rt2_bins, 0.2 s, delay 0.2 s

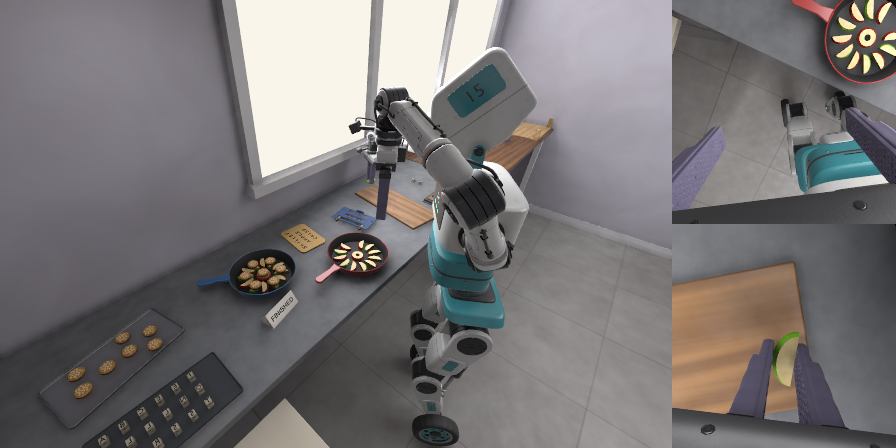R 401 -682 933, 0 0 -100, 47 -88 0, 22. L 326 163 1294, 0 0 -100, 0 -100 0, 128. Base. Camera 328 895 1718, 14 -81 -57, -99 -17 0

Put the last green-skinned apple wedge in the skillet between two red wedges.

0 131 164 131 127 128 108 217 128 128 128 128 128 128 0 128 128 128
